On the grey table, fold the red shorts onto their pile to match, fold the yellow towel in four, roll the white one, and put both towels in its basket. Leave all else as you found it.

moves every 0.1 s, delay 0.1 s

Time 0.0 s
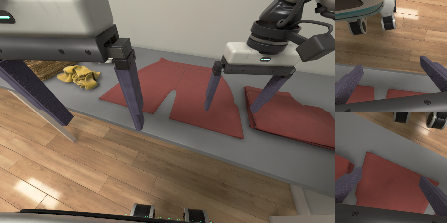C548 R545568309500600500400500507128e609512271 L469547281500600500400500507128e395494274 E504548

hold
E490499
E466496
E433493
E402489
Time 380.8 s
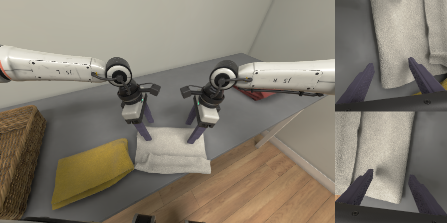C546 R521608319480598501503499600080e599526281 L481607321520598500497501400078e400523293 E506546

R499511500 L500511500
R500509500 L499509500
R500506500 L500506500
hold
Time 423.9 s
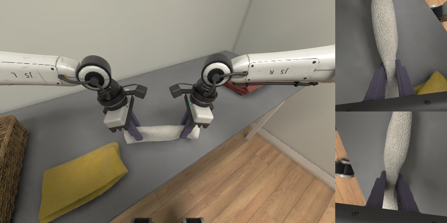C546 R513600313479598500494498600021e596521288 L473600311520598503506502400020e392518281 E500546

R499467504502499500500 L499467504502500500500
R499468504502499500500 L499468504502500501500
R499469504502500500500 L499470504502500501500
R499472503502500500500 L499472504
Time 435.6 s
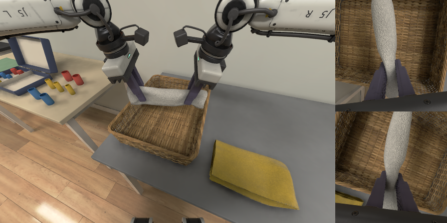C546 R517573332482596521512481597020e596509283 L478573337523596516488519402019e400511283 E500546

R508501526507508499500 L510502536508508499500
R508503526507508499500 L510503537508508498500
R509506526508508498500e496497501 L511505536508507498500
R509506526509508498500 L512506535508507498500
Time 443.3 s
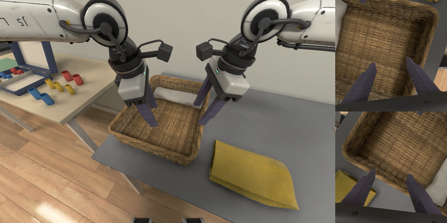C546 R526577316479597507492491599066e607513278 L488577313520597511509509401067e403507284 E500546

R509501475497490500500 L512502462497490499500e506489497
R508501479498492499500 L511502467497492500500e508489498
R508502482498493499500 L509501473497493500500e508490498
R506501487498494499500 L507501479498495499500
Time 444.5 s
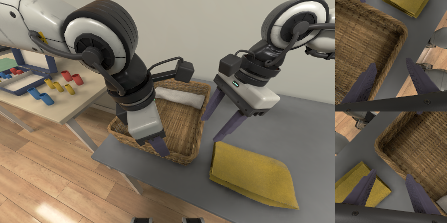C546 R532578302479598498473496596066e614515272 L495578292519598509528504404067e408499281 E500546

R500500500500499500500 B500500469
L501500500 B500500457
R501500500500500500500 B500500447
B500500438
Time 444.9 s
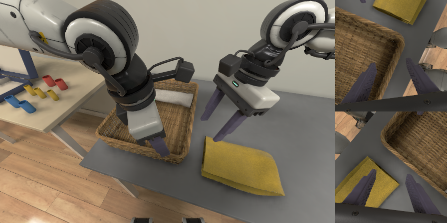C546 R532578302479598498472496596066e612515274 L495578292519598509528504404067e407499279 E500546

L501500500500501500500 B500500432
B500500428
B500500427
B500500427
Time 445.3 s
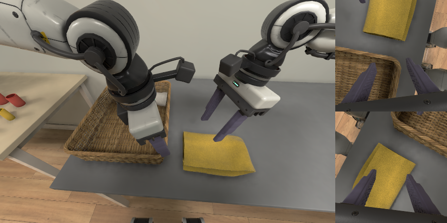C546 R532578302479598498472496596066e612515275 L495578292519598509527504404067e406499279 E500546

B500500430
B500500436
B500500443
B500500452
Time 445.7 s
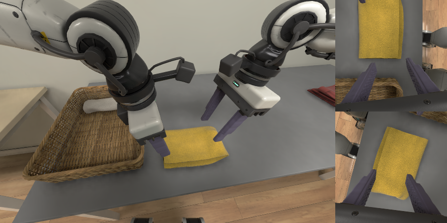C546 R532578302479598498472496596066e613515274 L495578292519598509527504404067e407499280 E500546

B500500462
L499500500 B500500474
B500500487
R499500500 L499500500500499500500
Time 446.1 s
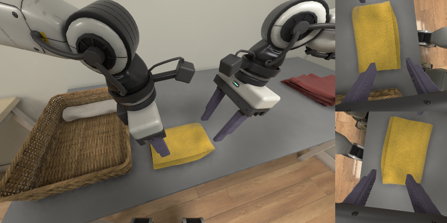C546 R532578302479598498472496596066e614515272 L495578292519598509527504404067e408499281 E500546

hold
hold
hold
R500505499 L501505499
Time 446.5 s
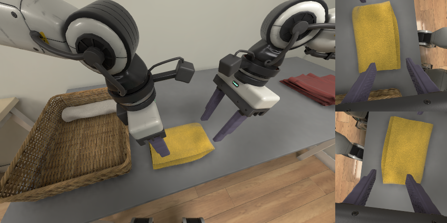C546 R532578302479598498472496596066e614515272 L495578292519598509528504404067e408499281 E500546

R501512498501500500500 L501511499501500500500
R502518498502501501500 L502518499502501501500
R502522498502501501500 L503522498502501501500
R502526498502500501500 L502526498503501501500
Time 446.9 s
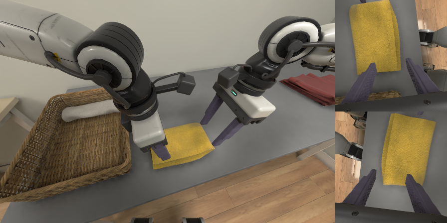C546 R532584302478598500473494596066e615517272 L496584291518598511527506404067e410499283 E500546

R501530498503500501500 L502530498503501500500
R501532498503501501500 L502531498503500500500
R501531498e503510499 L501530499503500501500e514506509
R501529498502500500500 L501529499e514506508
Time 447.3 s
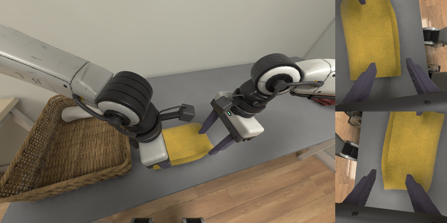C546 R533598301477597504474490596066e617523271 L496597291517597515526510404067e415503287 E500546

R501526499503500500500 L501527499502500500500e512508508
R500523500502500501500 L500523500502500500500
R500519500 L500519500
R500515500501500500500 L500515500501500500500
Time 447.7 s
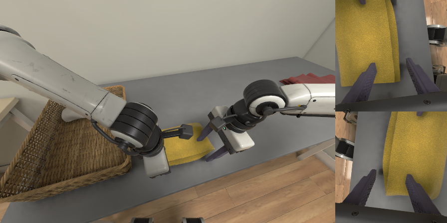C546 R533610300476597506474487596067e618529272 L497610290517597518526513404067e421508291 E500546

R500510500 L500510500
R500506500 L500505499
hold
R500501500500500500500
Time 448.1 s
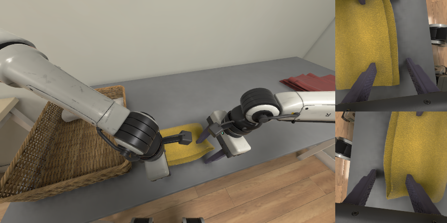C546 R533612300477597507474486595066e618530272 L497612290517597518526514404067e422509292 E500546

hold
R500501500500500500495 L499501501500500500494
R500502501501500501500 L499501502501500500500
R499502502502500501486 L498502503503500501485
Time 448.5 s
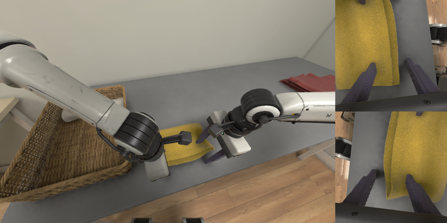C546 R533612300476597508474485595066e618530272 L497613291517597519526514404067e422509292 E500546

R499502503503500501500 L498502504503499501500
R499502504503500501479 L499501504503500501493
R499502504502500501500 L499501505503500501500
R499502504503500500490 L499501505503500501490
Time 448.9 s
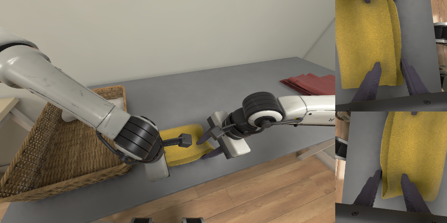C546 R532613302474596513474480595045e619531271 L496613292515596524526520405045e424509292 E500546

R499502504503500500490 L499501505503500501490
R500502503502500501492 L499501504503500501492
R499502504503500501500 L499501504503500501500
R499502504503500501490 L498501505503500501490
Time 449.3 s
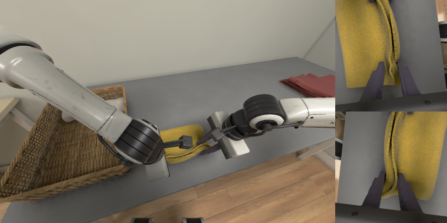C546 R532613304473595518474475593028e619531271 L496613294514595529526524406028e425508293 E500546

R499501505502500500490 L498501505502500501500
R500502504500500500490 L498501505501500501490
R500502505500500500490 L498501505501500501490
R500503504500500500492 L498502503500500500494
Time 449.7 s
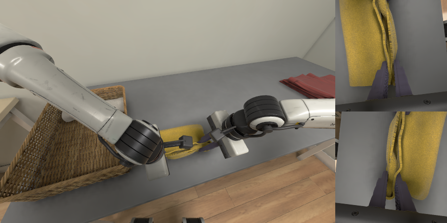C545 R531612306472594521474472593015e620531271 L495612296513594532525528407013e426508293 E500546

R500503503500500500493 L498503502500500500494
R501503501499501499493 L499503501500500501495
R501503501499501499493 L499503501499500501495
R501503501499500500493 L499503501499500500495
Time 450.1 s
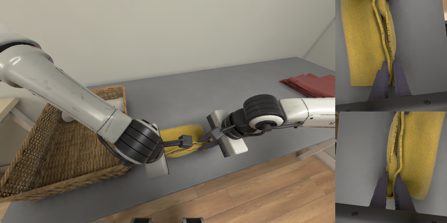C545 R531612306472594521475472593014e619531271 L495612297513594532525528407011e426508293 E500546

hold
R501504501500500499500
hold
hold
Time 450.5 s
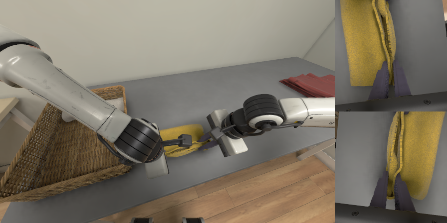C545 R531612306472594521475472592013e619531271 L495612297513594532525528407010e425508292 E500546

hold
R501501501 L499500501
R501497501498500499500 L498497502
R501493502 L498494502499500501500e498492496
R501490503498500499500 L498489502
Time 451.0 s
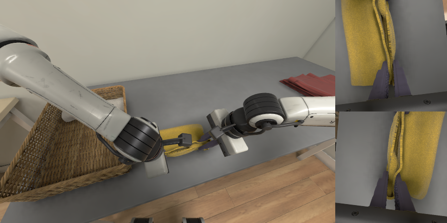C546 R531611306473594520474473593013e619531271 L495611297513594531525527407010e424507292 E500546

R500486504498500499500e497489502 L499486503498500500500
R500484505498500499500 L498485504
R500485505498500499500 L498485504498500500500
R499487505498500499500 L499487504497500500500
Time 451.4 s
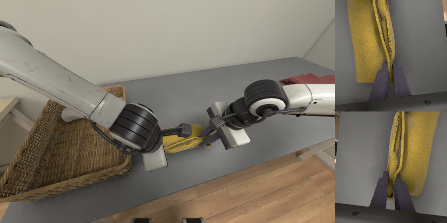C546 R531605308474595517474476594013e618527271 L494605298514595529526525407010e421503289 E500546

R499489504498500499500 L498489504
R499490504 L498490504498500500500
R500492503499500500500 L499493503
R501495502 L499496502499500500500
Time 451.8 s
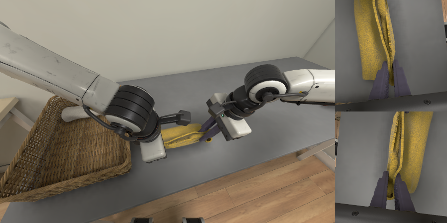C546 R530600310474596514474479594013e617525272 L494600300514596526526522406010e417502287 E500546

R500498501499500499500
L500499500
hold
hold
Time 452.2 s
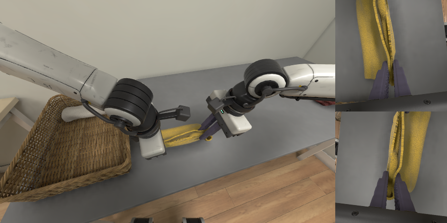C546 R530599310475596513474480594013e616524273 L494599300514596525526521406010e416501287 E500546

R500495503499500500500 L499495502499500499500
R499489507 L498489506497500499500
R498483510497500499500 L497483509496500499500
R498478512496500498500 L497479511495500499500
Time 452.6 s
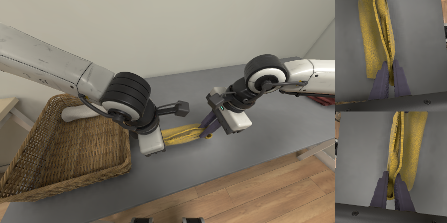C546 R530596312475596512474481595013e615523274 L493596302515596524526519405010e414501286 E500546

R496473514496500498500 L496474513495500499500
R496469515496501499500e485484509 L495470514495500499500e489497493
R495467514495501499500 L495468515495500499500e491496493
R495468512496501499500 L495468515495501499500e493498495
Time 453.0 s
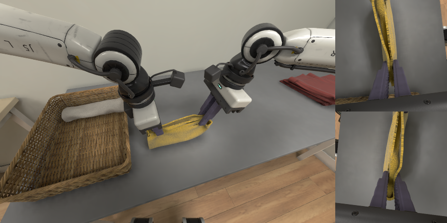C546 R528585318477597506474488596013e610518277 L492585307517597517526512404010e408501283 E500546

R495468511497503499500 L494468515496503499500e495499497
R496468510497504499500 L494468515496504499500e497498498
R495469509497505499500 L492469516497506500500
R494470507497507499500 L491471516497507500500
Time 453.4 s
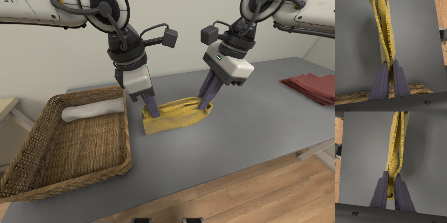C546 R526570323478598501478494597013e603512280 L489570314520598509523505403010e406500281 E500546

R493476504497508499500 L490475514497508500500
R492481501498509499500 L489481511498509500500
R492486499499508499500 L491487509499508500500
R493489498500506500500 L493491506499507500500
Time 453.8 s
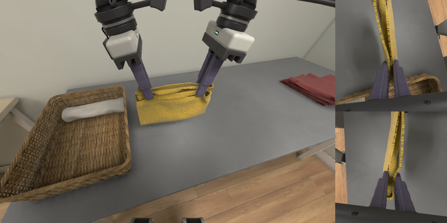C546 R523559324479598499490499599013e597507282 L485559320521598503511501401010e406501282 E500546

R496493499500505500500 L495493505500505500500
R497496499500504500500 L496496503500504501500
L498498502
hold
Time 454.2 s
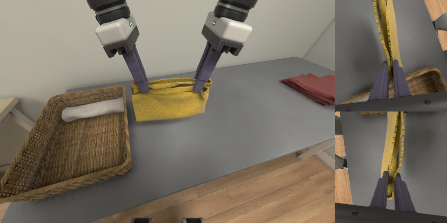C546 R520556324479598500498499600013e595504282 L483556322521598501503500400010e406501282 E500546

hold
hold
hold
hold
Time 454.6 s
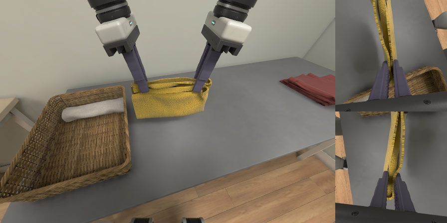C546 R520556324479598500498499600013e595504282 L483556323521598500503500400010e406501282 E500546

hold
hold
hold
hold
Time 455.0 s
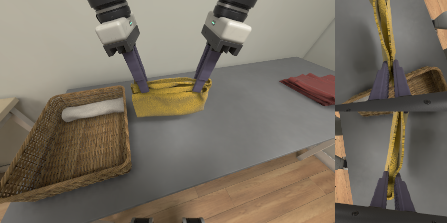C546 R520556324479598500498499600013e595504282 L483556323521598500503500400010e406501282 E500546

hold
hold
hold
hold
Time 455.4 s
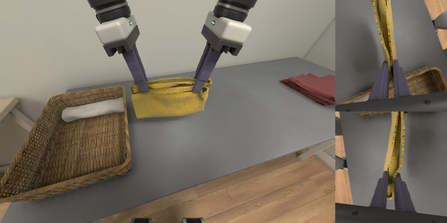C546 R520556324479598500498499600013e595504282 L483556323521598500503500400010e406501282 E500546

hold
B500500507
B500500519
L498500500 B500500533
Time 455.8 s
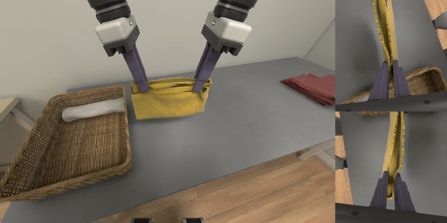C546 R520556324479598500498499600013e595504282 L483556323521598500503500400010e406501282 E500546

R499500500 B500500545
L498500499 B500500556
R499499500 B500500564
B500500570
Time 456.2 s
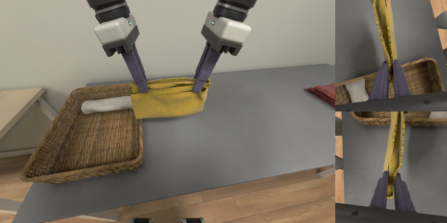C546 R520556324479598500498499600013e595504282 L482556323521598500502500400010e406501282 E500546

L499500500500499500500 B500500572
R500500500 B500500571
B500500566
B500500560
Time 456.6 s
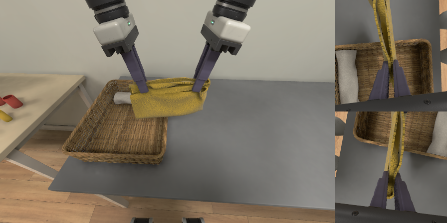C546 R520555324479598500498499600013e595504282 L482556323521598501503500400009e405502282 E500546

B500500551
R501500500 B500500540
L501500500 B500500527
R502500500 B500500513
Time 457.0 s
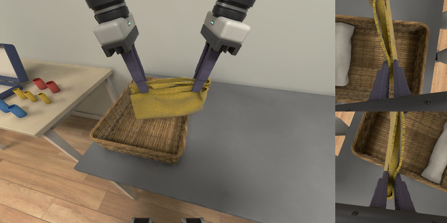C546 R520556324480598500498499600013e595504282 L482556323521598500502500400009e406502282 E500546

hold
L501499500
hold
L500500500500500500500
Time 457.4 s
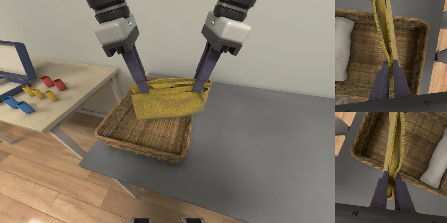C546 R520556324479598500498499600013e595504282 L482556323521598500502500400009e406501282 E500546

hold
hold
L500500500500500500500
hold
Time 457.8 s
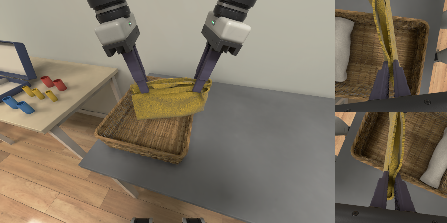C546 R520556324479598500498499600013e595504282 L483556323521598500502500400009e406502282 E500546

hold
hold
R497500503500501500500 L497499504500500500500
R495499506500502500500 L494499509500501500500
R492499510500503500500 L492499515501503500500
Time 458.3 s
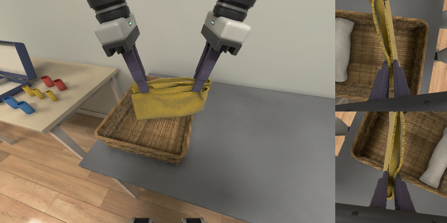C546 R519556324479598501499499600013e594504282 L482556323521598500501500400009e406502282 E500546

R490499513501504500500 L491499519501504500500
R489500515502505500500 L489499523502504500500
R488499517502506500500 L488499526502505500500
R488499519502506500500 L488499527503506500500
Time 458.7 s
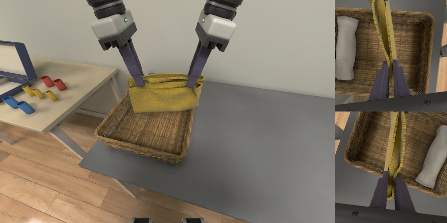C546 R515555331480598503506498600013e587503285 L477555333522598500494502400009e408505285 E500546

R489500520503506500500 L490500528503506500500
R491501520503506500500 L492501529503506500500
R493502520503507500500 L494502529504507500500
R493505521503507500500 L495505529504507500500
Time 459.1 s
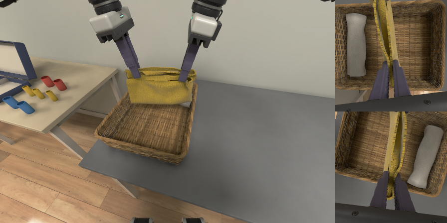C546 R510555338480598507514495599013e582503287 L473555344522598501486504401009e411507288 E500546

R493508521504506499500 L495509528504506500500
R495512520504505499500 L496512527505506500500
R496515518505505499500 L497515524505505499500
R498521514506504499500 L499520519506504499500
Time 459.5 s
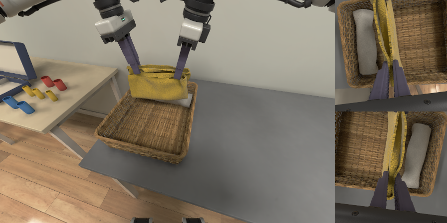C546 R508559348482597514523491597013e576505290 L471559356523597504477509403009e417511291 E500546

R499525510507501499500 L499526513507502499500e487509499
R501527506507500498500 L500528507507501498500
R501528503506500498500e505503500 L501528504507500498500
R500528500506500499500 L500527500507500498500
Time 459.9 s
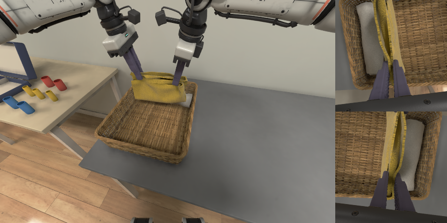C546 R507570352485596524526481595013e577508291 L471570362525596512474518405009e414515292 E500546

R500526496506500499500 L499526496507500498500
R498524489505500498500 L497523489506500498500
R495520483504500498500 L495521483505500498500
R495518482504500499500 L495519482504500499500
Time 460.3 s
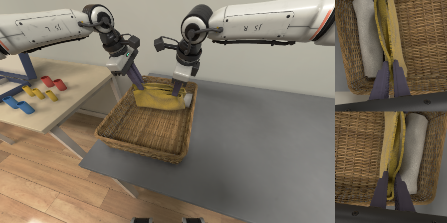C546 R507582350487594532525472593013e579509291 L471581360527594521475528407009e404520289 E500546

R496517483503500500500 L495517483503501499500
R497515485502500500500 L496514485502501499500
R496512487501500499500 L496511488502500499500
R497508490501500499500 L497508491
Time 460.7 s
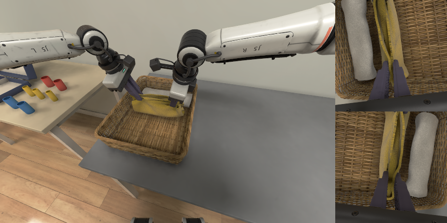C546 R505589343488592537525467591013e580509291 L469589353529592525475533409009e395523284 E500546

R498506493 L498506493
R499503496 L499504496
hold
L500500500501500500500
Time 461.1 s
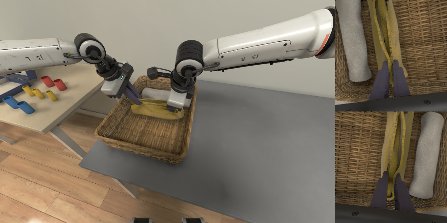C546 R504592340489592538525466591013e579509291 L468592349529592526475534409009e392524282 E500546

hold
hold
hold
R500502498 L499502499e498498498
R499505495 L498504496e497498497
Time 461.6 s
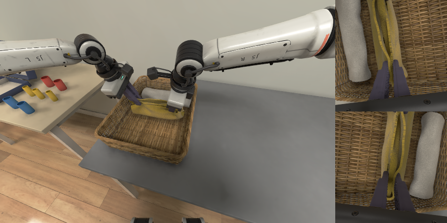C546 R504592340489592537525466591013e579509291 L468592349529592526475534409009e392524282 E500546

R498507493 L498506494
R498509491 L498509492
R498512490 L497512491
R498514490 L496513491
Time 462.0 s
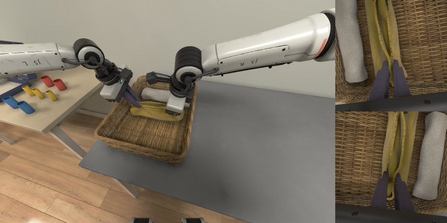C546 R503595337489592538525466591013e579509291 L467595347529592527475534409009e390524281 E500546

R498515490 L497514491
R498516490499500500500 L497516491500500500500
R498515492498500500500e496504503 L497516492499500501500
R498514493498500501500e497504502 L498514493498500501500
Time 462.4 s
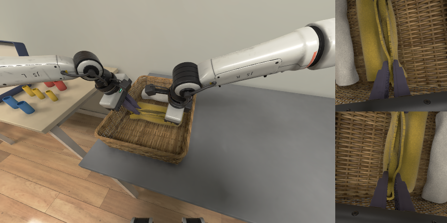C546 R502602332489592537525467591013e578512292 L466601343529592526475534409009e388526279 E500546

R499513495497500501500 L499512495498500501500
R499511496497500501500 L499511496498500501500
R500508498498500500500 L499509498498500500500
R500506498498500500500 L499508498498500500500
